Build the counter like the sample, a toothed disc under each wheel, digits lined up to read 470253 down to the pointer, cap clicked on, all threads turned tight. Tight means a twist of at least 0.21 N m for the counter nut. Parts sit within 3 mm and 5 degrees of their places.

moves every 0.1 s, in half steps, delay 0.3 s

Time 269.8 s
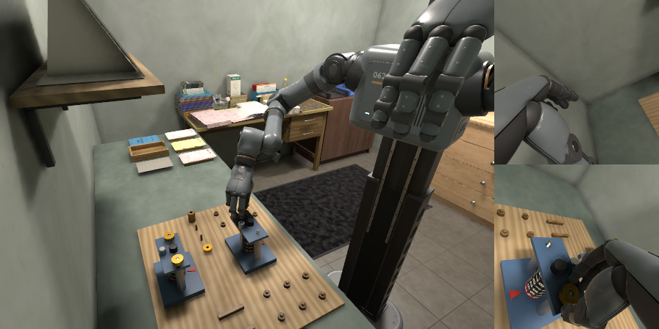C529 R497636417499600500468500405031t517523623i526570625m506570624r487541566e534580524 L547525323500600500576500565096t517513622i529394623m506393625r482393621e656477350

hold
Ri500499500m500499500
R500502498t500504500i500495500m500495500
R502502496
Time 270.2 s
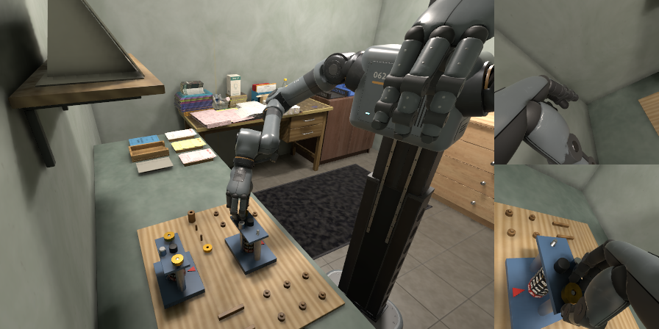C529 R497637417500600500471500404031t517523623i526570625m506570624r487541566e533579524 L547525323500600500576500565096t517513622i529394623m506393625r482393621e656477350

R502502496t500501500i500495500m500495500
Rt500499500i500495500m500495500
Ri500499500m500495500
Rm500495500
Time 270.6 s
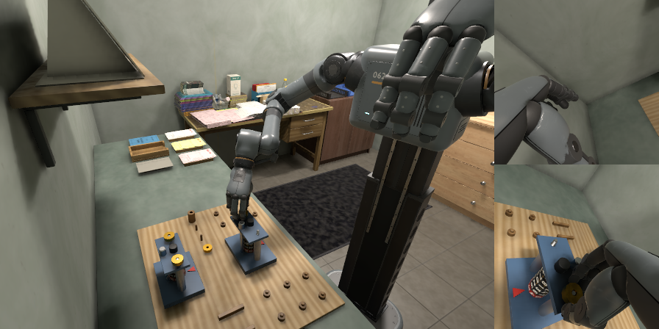C529 R497637417500600500471500404026t517524624i525567625m506566624r487541566e533579524 L547525323500600500576500565096t517513622i529394623m506393625r482393621e656477350

R500500500500512500500t501505499i500497499m500499499
R500500502500526500500t502522494i499489497m500493496r500500498
R500500502500542500500t505538486i499482493m500486492r500500497
R500500502500556500500t508544481i498478492m500482491
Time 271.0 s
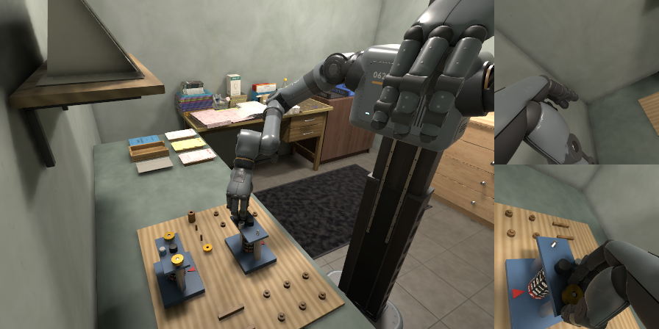C529 R497637416500600500471500404025t516522624i525565625m506562625r487541566e533580523 L547525323500600500576500565096t517513622i529394623m506393625r482393621e656477350

R502498500498546500500i498477490r500500497
Ri498475490r500500497
R502498498500506500500t511538483m500487494
Rr500500497
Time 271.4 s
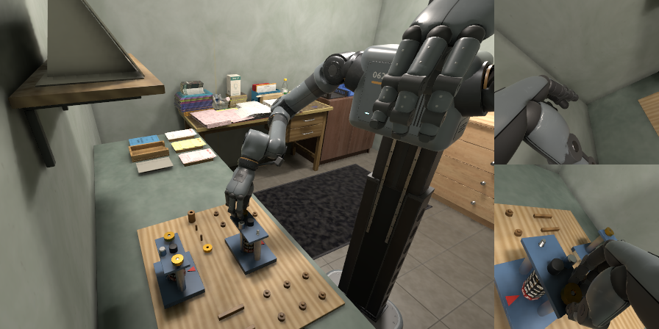C529 R496638417500600500445500417016t512528622i525564624m506557622r487541564e540588522 L546525324500600500576500565096t517513622i529394623m506393625r482393621e656477350

Ri498474489
R502500498500504500500
R502500498500526500500t510538482i498473489m500489494r500501498
R502500498500550500500
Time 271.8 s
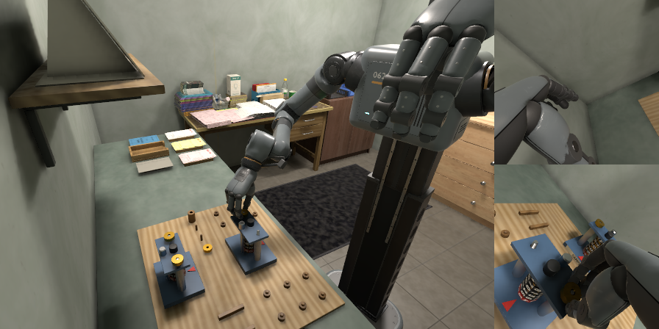C529 R497637417500600500437500423015t513529622i525565625m506556622r487541561e543590521 L546525323500600500576500565096t517513622i529394623m506393625r482393621e656477350

R502500498500562500500e533546458
R500500498500562500500m500491495r500501498
R500500498500540500500
hold
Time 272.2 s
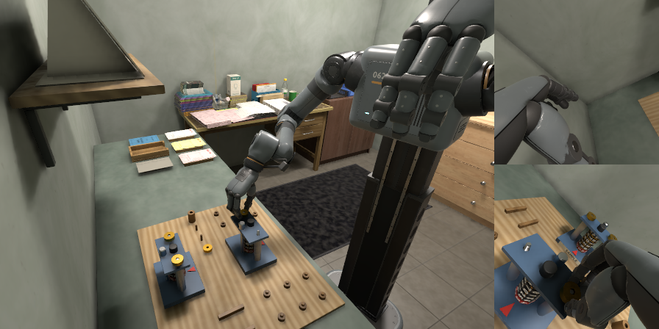C529 R497638417500600500423500436014t515529623i525565625m506554622r487541558e547595518 L547525324500600500576500565096t517513622i529394623m506393625r482393621e656477350

hold
hold
R498500498500528500500
R498500500500554500500i498472488m500492496r500501500
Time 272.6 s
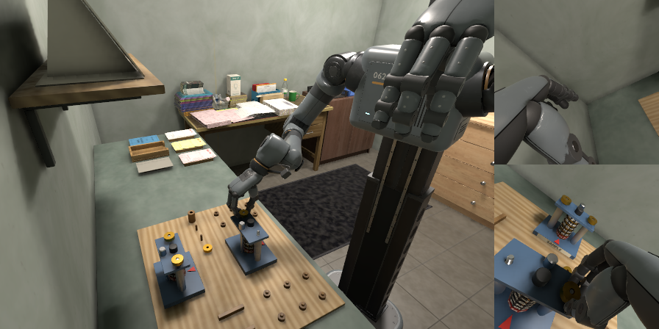C529 R497637417500600500408500461014t515529623i525565625m506554622r486542556e551600512 L547525323500600500576500565096t517513622i529394623m506393625r482393621e656477350

R500500500502564500500
R498500500502562498500e515522437
R498500500500540500500
hold
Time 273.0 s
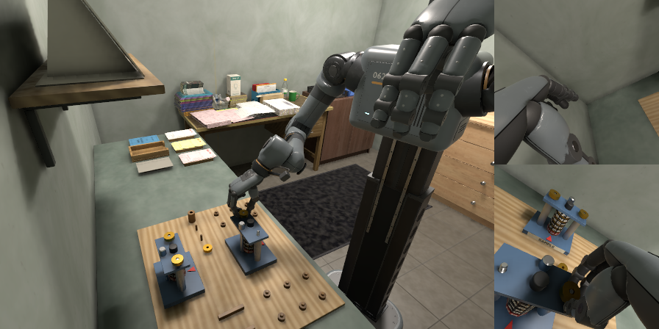C529 R497637417500600499402500479014t516529623i525565625m506554621r486543556e554604506 L547525324500600500576500565096t517513622i529394623m506393625r482393621e656477350

hold
Ri498471487m500494497
R498500500502506498500
R498500500500528498500
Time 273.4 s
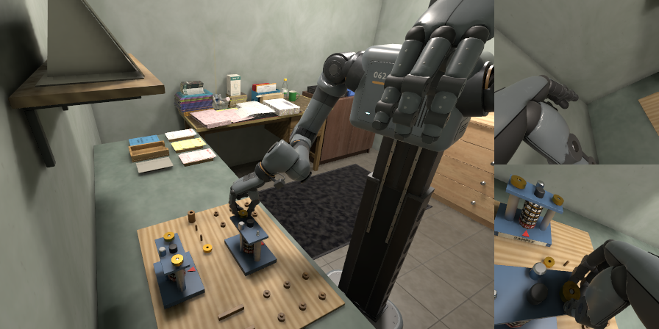C529 R498637417499600499400499508014t516529623i525565625m506554622r486543556e556607498 L547525323500600500576500565096t517513622i529394623m506393625r482393621e656477350

R498500502500552498500
R500500502500562500500
R500502502500560500500
R500502502500540500500
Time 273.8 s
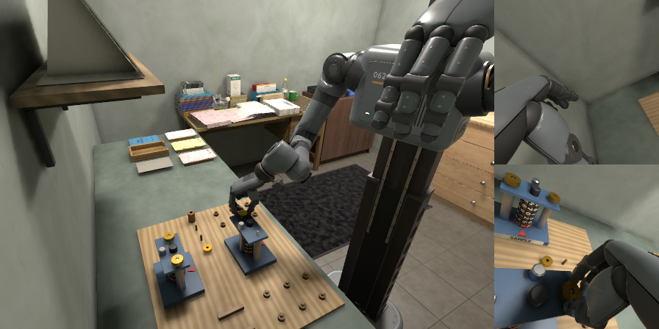C529 R498637417500600500401500517014t516529623i525565625m506554622r486543556e557607495 L547525323500600500576500565096t517513622i529394623m506393625r482393621e656477350

hold
R498500502502502498500
Rm500495498
hold
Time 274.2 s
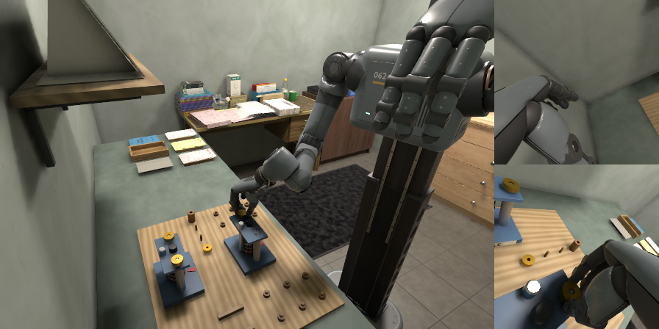C529 R498637417499600499416500554014t516529623i525565625m506554622r486543556e560609482 L547525323500600500576500565096t517513622i529394623m506393625r482393621e656477350

R500502502500502500500e494500504
R500502502500508500500
R498502502500514498500
R498502502498512498500
